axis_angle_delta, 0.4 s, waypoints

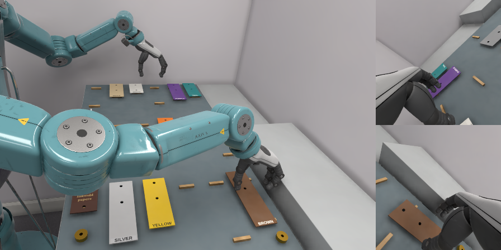R 731 -213 61, 0 0 -100, 100 0 0, 65, tips 15 7 124, 21 87 126, 4 87 125. L 560 407 103, 0 0 -100, -100 0 0, 65, tips 15 -7 124, 22 -86 126, 4 -87 126. Base. Camera 413 -629 512, 26 81 -52, 97 -24 10

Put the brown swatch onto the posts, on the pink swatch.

right position: -0.2 -0.1 -3.5; rotation: -0.03 0.04 1.00 1.7; gripper: 6.5; thumb: 0.0 0.0 0.0; index: 0.0 -0.1 0.0; middle: 0.0 -0.1 0.0
left position: 0.0 0.0 0.0; gripper: 6.5; thumb: 0.0 0.0 0.0
